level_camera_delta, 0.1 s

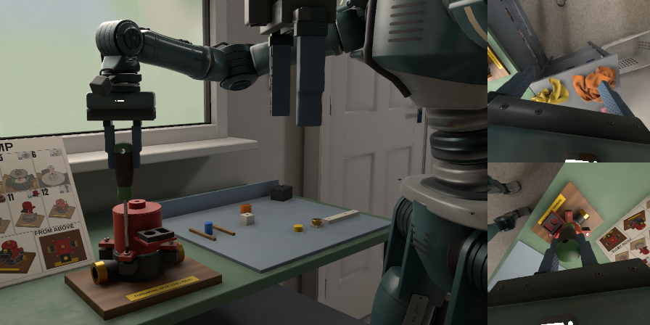R -211 142 836, -1 100 0, -100 -1 -10, 31. L 47 28 467, 0 100 0, 13 0 -99, 110. Base. Camera 393, 0 17 99, 100 0 0

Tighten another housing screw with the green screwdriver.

R501494500500533500491 L500500500 B500500500
